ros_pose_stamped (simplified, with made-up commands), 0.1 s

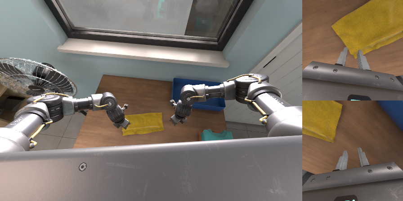R 368 -183 88, 0 0 -100, 62 -79 0, 31. L 371 166 57, 0 -1 -100, -62 -78 1, 30. Base. Camera 115 -4 855, 48 -3 -88, -6 -100 0
right_pose: {position: {x: 0.3678, y: -0.1825, z: 0.0876}, orientation: {x: -0.945, y: -0.328, z: 0.000, w: 0.000}}
right_gripper: {position: 0.0310}
left_pose: {position: {x: 0.3710, y: 0.1661, z: 0.0570}, orientation: {x: 0.944, y: -0.329, z: 0.001, w: 0.004}}
left_gripper: {position: 0.0304}
base: {forward: 0.0000, left: 0.0000, turn_left: 0.000}

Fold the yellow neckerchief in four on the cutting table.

right_pose: {position: {x: 0.3724, y: -0.2011, z: 0.0925}, orientation: {x: -0.969, y: -0.246, z: 0.000, w: 0.000}}
left_pose: {position: {x: 0.3763, y: 0.1683, z: 0.0571}, orientation: {x: 0.969, y: -0.245, z: 0.001, w: 0.004}}
